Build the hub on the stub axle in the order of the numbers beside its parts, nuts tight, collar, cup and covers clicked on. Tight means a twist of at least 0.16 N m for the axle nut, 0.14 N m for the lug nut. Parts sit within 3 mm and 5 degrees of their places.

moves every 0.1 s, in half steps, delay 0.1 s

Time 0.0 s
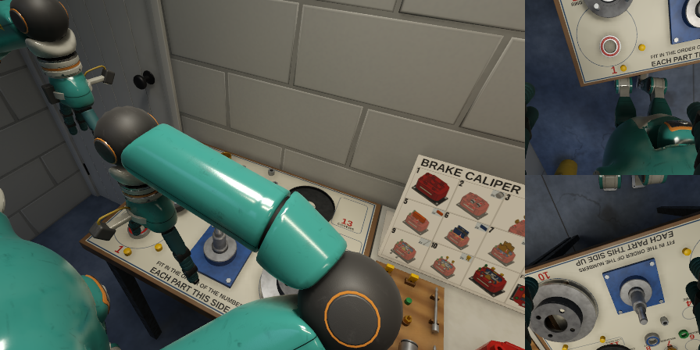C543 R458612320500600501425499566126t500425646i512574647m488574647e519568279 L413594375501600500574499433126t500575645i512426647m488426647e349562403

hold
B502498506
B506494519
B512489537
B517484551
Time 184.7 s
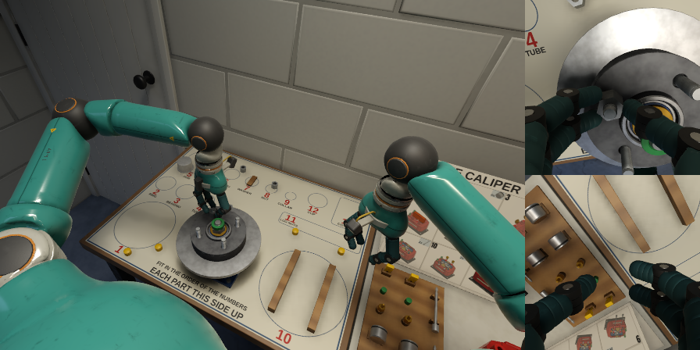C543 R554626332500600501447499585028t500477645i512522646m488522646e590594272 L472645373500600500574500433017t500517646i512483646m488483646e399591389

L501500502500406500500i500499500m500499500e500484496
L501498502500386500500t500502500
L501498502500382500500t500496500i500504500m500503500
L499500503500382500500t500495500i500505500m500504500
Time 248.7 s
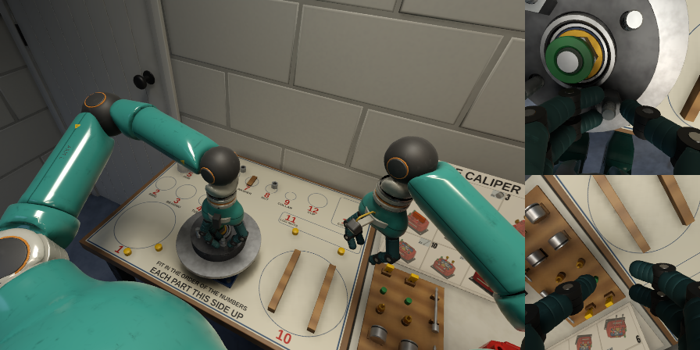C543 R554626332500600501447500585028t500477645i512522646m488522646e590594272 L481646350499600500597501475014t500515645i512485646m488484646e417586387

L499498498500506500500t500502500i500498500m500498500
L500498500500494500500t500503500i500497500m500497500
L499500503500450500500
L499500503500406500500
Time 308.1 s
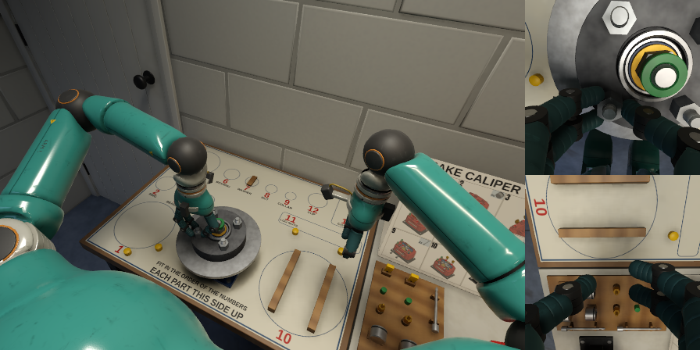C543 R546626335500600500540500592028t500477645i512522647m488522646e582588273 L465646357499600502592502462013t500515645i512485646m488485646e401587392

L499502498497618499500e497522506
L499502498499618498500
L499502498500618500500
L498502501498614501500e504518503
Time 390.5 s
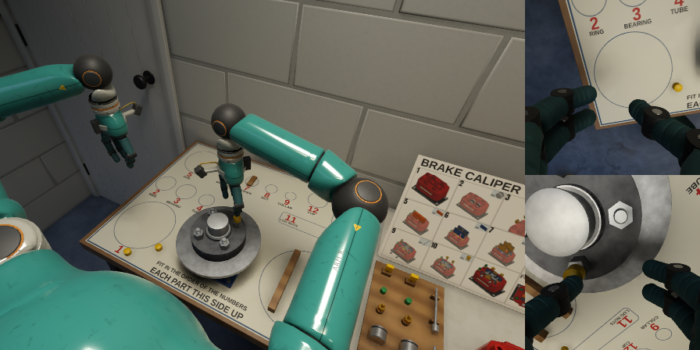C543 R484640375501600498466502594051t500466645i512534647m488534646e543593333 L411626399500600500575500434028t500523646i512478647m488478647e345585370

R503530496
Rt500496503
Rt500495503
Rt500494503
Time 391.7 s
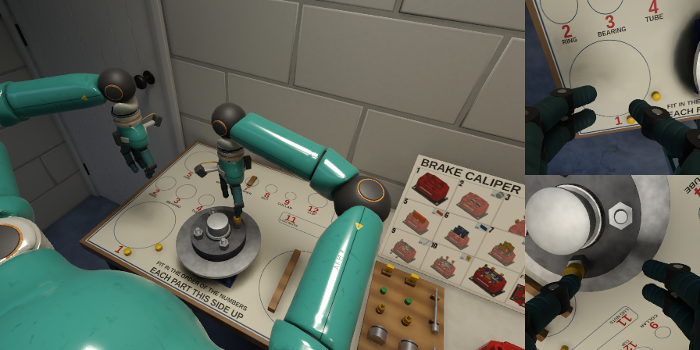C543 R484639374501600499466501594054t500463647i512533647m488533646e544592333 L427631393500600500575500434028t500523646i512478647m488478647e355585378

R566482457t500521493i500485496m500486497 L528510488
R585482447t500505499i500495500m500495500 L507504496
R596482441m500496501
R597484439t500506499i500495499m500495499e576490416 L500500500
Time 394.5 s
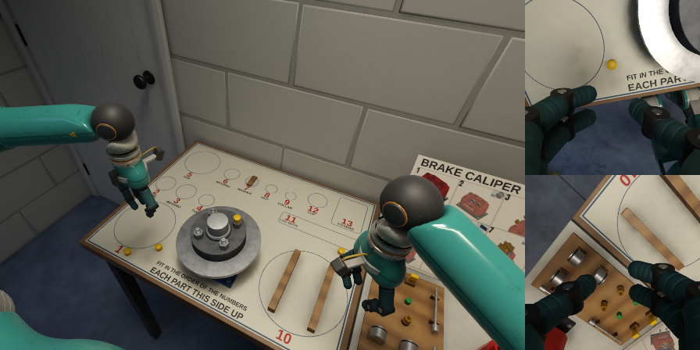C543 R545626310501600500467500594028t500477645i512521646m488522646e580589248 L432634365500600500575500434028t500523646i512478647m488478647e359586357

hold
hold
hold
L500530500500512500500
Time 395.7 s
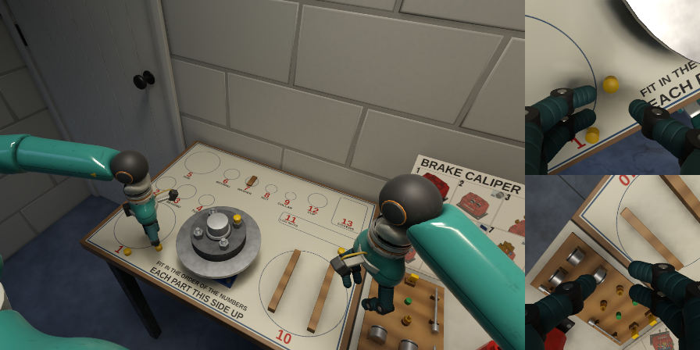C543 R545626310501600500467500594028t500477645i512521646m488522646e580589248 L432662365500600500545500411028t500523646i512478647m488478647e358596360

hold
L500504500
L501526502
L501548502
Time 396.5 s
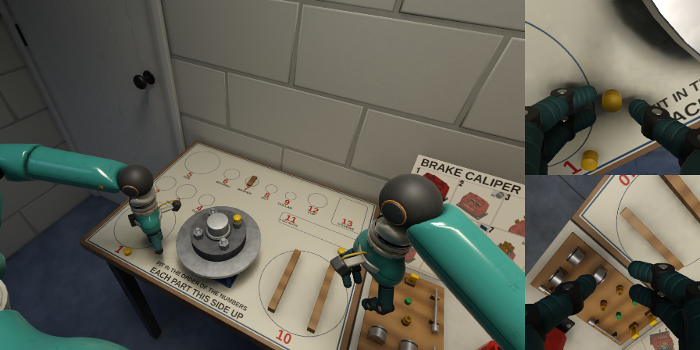C543 R545626310501600500467500594028t500477645i512521646m488522646e580589248 L432673365500600500545500410027t500522646i512479647m488479647e359601361

Lt500495500i500505500m500506500
Lt500495500i500505500m500506500
Lt500495500i500505500m500506500
Lt500497500i500505500m500503500
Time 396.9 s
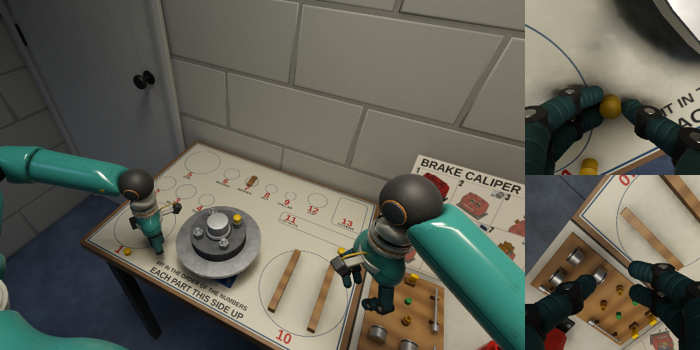C543 R545626310501600500467500594028t500477645i512521646m488522646e580589248 L432675365500600501544500410014t500516646i512485647m488485647e359601361

Lt500500499i500506500m500501500
Lt500496498i500502499m500504498
Lt500492497i500504498m500507498
Lt500489496i500505497m500508497
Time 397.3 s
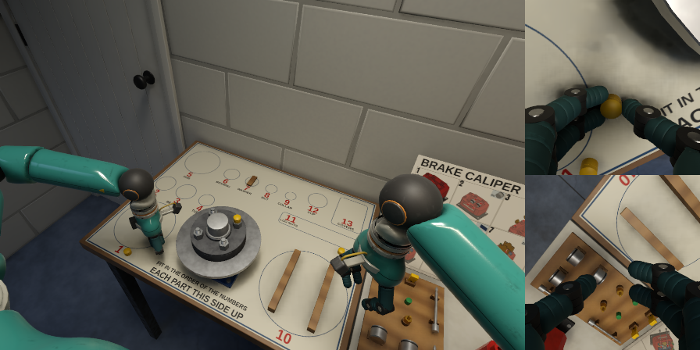C543 R545626310501600500467500594028t500477645i512521646m488522646e580589248 L432674365500600501544501410012t500516646i512488647m488487647e359601361

Lt500492497i500504498m500506498
hold
L500496500i500505498
L504472498m500507497
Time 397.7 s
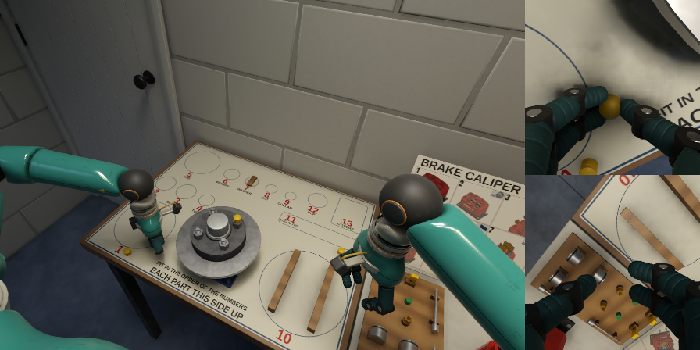C543 R545626310500600500467500594028t500477645i512521646m488522646e580589248 L432675365500600501544500410010t500514645i512488647m488487647e359601361

L512442496t500492497
L536416491500502500500
Re500500500 L558404486500504500500e552464518
L568400483500506500500
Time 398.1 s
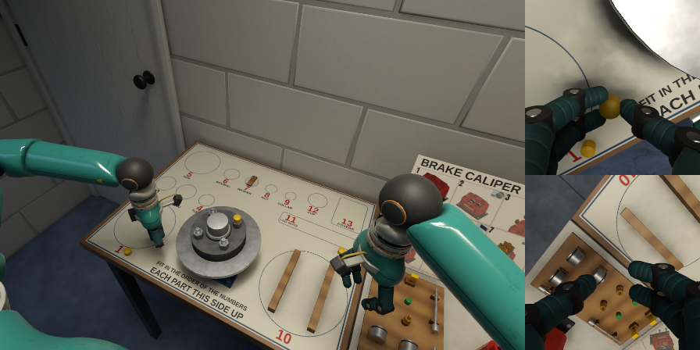C543 R545626310501600500467500594028t500477645i512521646m488522646e580589248 L436663364500600500544500410010t500514645i512488646m488487647e362598362

L572402483i500506498
L576410481498504501500
L579422479500506500500t500491497
L573456480501506502500m500508497e583476509
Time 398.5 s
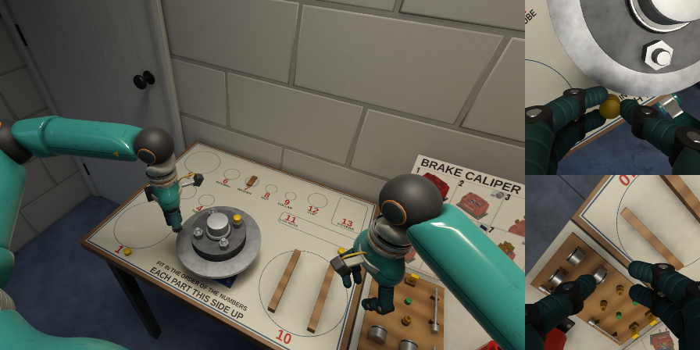C543 R545626310501600500467500594028t500477645i512521646m488522646e580589248 L452641360500600500541500409009t500514645i512488646m488487647e378590366

L560488485500504500500e565486504
L534502491e533500503
Lt500491496i500507497e510504502
hold
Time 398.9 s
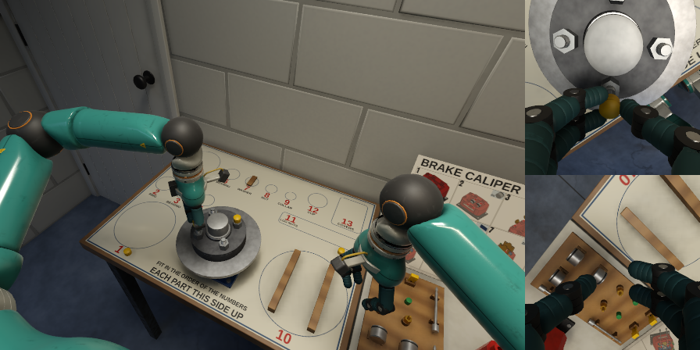C543 R546626310501600500467500594028t500477645i512521646m488522646e580589248 L465636357500600500538500407009t500514645i512488647m488487647e391587368

hold
L498516501t500489495i500508497m500510496
L499528503t500483492i500512495m500514494
L498530501i500513495m500515494
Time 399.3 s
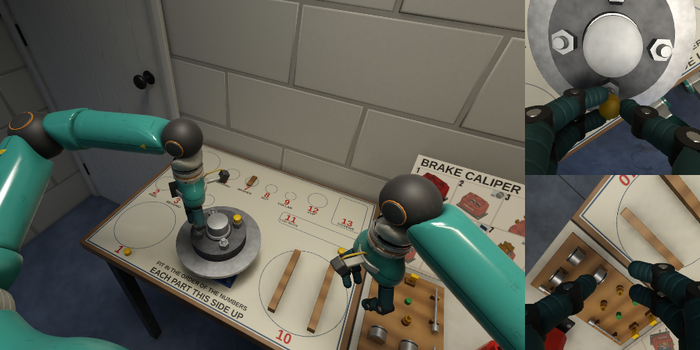C543 R545626310500600500467500594028t500477645i512521646m488522646e580588248 L465637357501600500538500407009t500513645i512488646m488487647e391588368

L500526500t500487495i500510496m500511496
L500516500t500496499i500503499m500504499
Lt500501500i500499500m500499500
Lt500502500i500497500m500498500
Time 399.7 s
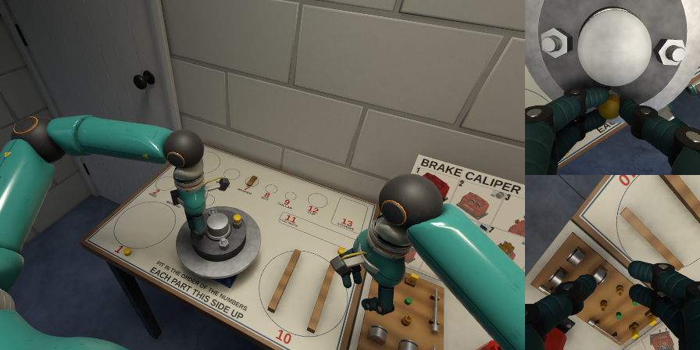C543 R545626310501600500467500594028t500477645i512521646m488522646e580588248 L465643357500600500538500407009t500513645i512489646m488487647e391590368

Lt500503500i500496500m500496500
Lt500504500i500496500m500496500
Lt500513500i500487500m500487500
Lt500518500i500481500m500482500
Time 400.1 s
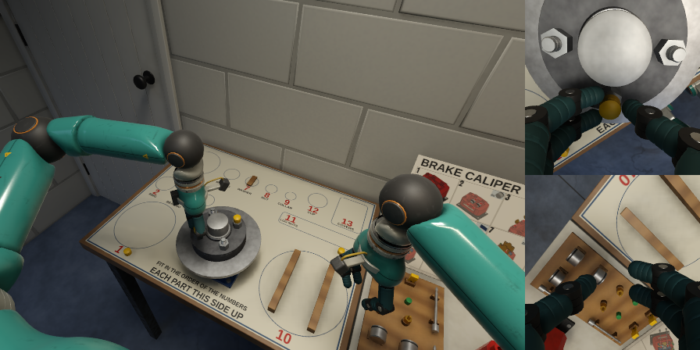C543 R545626310501600500467500594028t500477645i512521646m488522646e580588248 L465643357501600500538500407018t500518646i512484646m488483647e391590368

hold
hold
hold
hold
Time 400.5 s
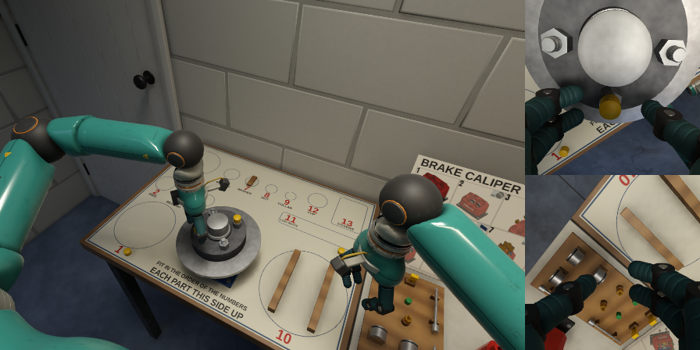C543 R545626310501600500467500594028t500477645i512521646m488522646e580588248 L465643357501600500538500407051t500535646i512466646m488466647e391590368

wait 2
L500498500
L500490500
L500482500
L498480505
L495482512
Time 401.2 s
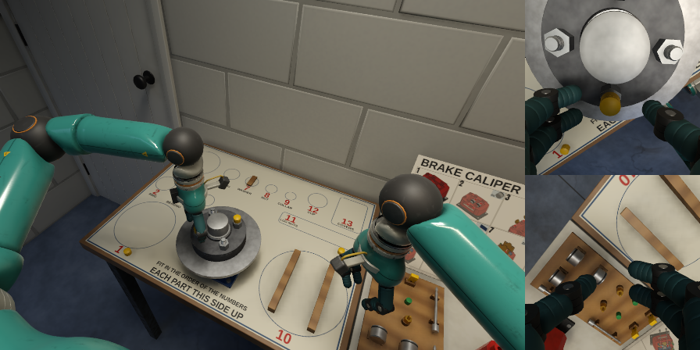C543 R545626310500600500467500594028t500477645i512521646m488522646e580588248 L465641357501600500538500407052t500535646i512466646m488466647e391589368

L492490520
L489496526
L488500529501500502500
L488500529
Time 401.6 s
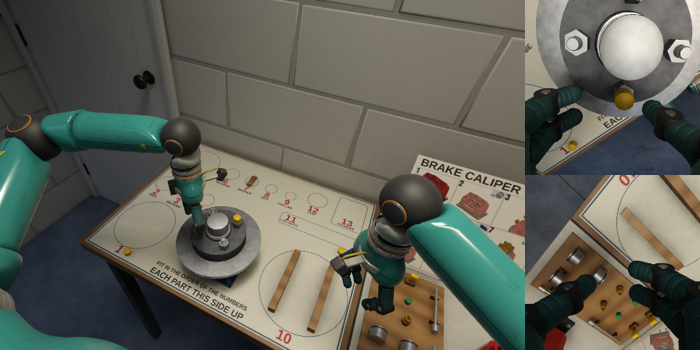C543 R545626310500600500467500594028t500477645i512521646m488522646e580588248 L463638361501600500538500407052t500535646i512466646m488466647e389589368

L490502523
L493502517
L496500509
L499500503
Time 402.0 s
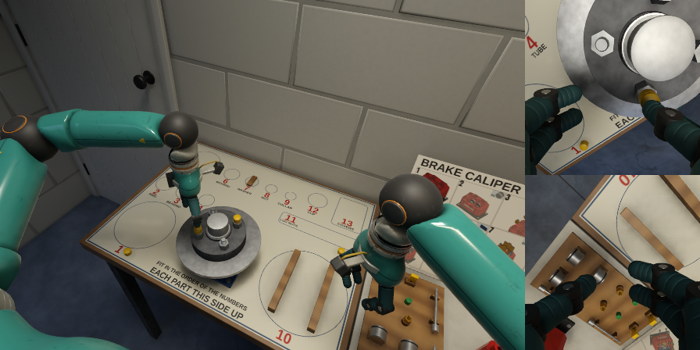C543 R545626310500600500467500594028t500477645i512521646m488522646e580588248 L461638366500600500538500407052t500535646i512466646m488466647e387590368

hold
hold
L502508499
L501516497499500498500
L499518498
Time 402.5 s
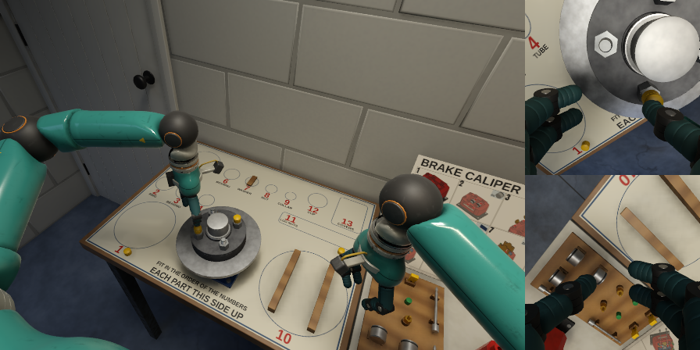C543 R545626310501600500467500594028t500477645i512521646m488522646e580588248 L460638367500600500538500407052t500535646i512466646m488466647e387590368

L498524501e500504500
L498530501t500502501e500502500
L499536503t500503501e504510503
L499534503t500505502
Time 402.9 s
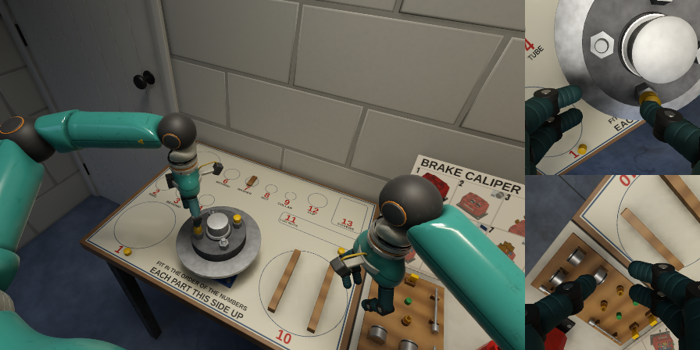C543 R545626310501600500467500594028t500477645i512521646m488522646e580589248 L461640366502600499538498407049t500532644i512466646m488466647e385590368

Lt500505503
Lt500506504
hold
L497532504t500507504
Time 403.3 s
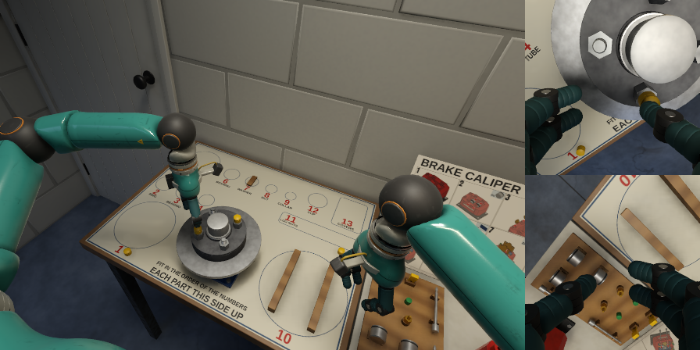C543 R545626310501600500467500594028t500477645i512521646m488522646e580589248 L461640366503600498537497407049t500532643i512466646m488466647e385590368

Lt500508504
R502502508 L497532504
R508516528 L497520504t500508503
R515534551 L499508503
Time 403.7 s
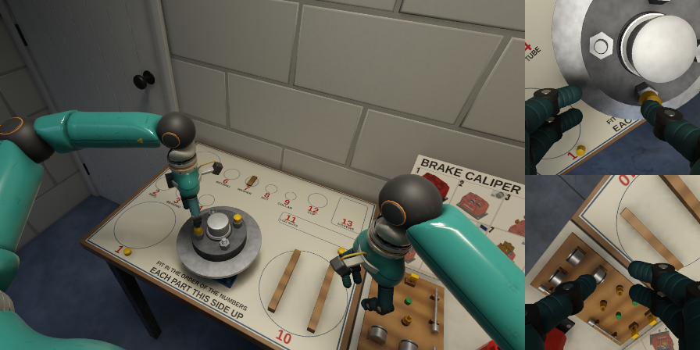C543 R546626311501600500467500594028t500477645i512521646m488522646e580589248 L461640366503600497538496407051t500534646i512466646m488466647e385590368

R523548574 L498500501t500507502
R526560590 L495494498t500498500i500504500m500505499
R527564596 L478486500504494503500t500487499i500512500m500512500
R527566596500500500500e481532573 L455478505503486501500t500486498
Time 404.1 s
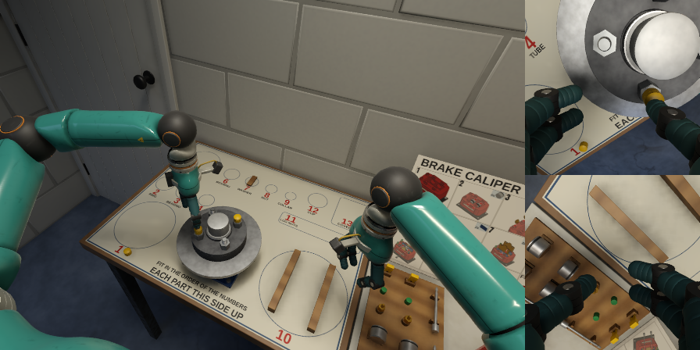C543 R550636325500600500467500594028t500477645i512521646m488522646e579595260 L460639366501600499538498407055t500539648i512466646m488466647e385590368

R526568599e475528574 L423478508501478502500t500493498i500504500m500504500
R526566599 L399480509500472500500t500480493i500515496m500515496
R526566597 L388480511500468500500t500493498i500504499m500505499
R525564593 L388482511498468501500t500482494i500514496m500514496
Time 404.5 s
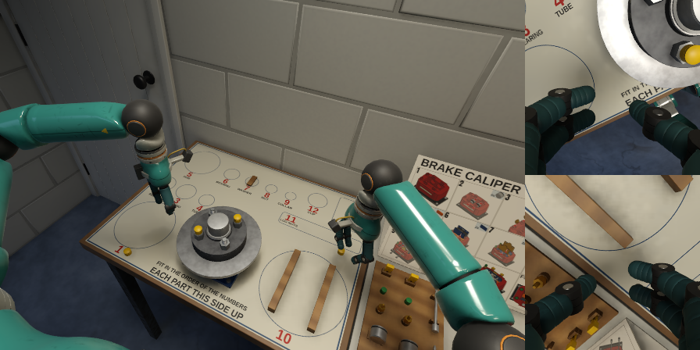C543 R557652350500600499466501594028t500477645i512522646m488522646e574602276 L441634368501600500555499416021t500518643i512481645m488481645e370587363

R521552575 L388482510498468501500t500507503i500496502m500495502
R516536553 L388480510501468502500i500495502
R508518528 L390480510501468502500
R503506510 L396482509500470500500
